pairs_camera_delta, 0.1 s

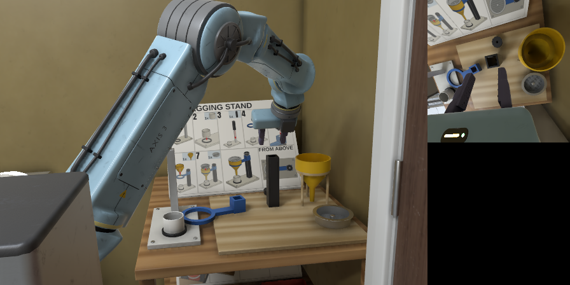R 171 -10 900, 1 72 70, 100 -6 5, 44. Base. Camera 1258, -5 -97 -23

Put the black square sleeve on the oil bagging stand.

position x=+5 y=+6 z=+7 rotation rx=+0.2 ry=-0.2 rz=-0.1
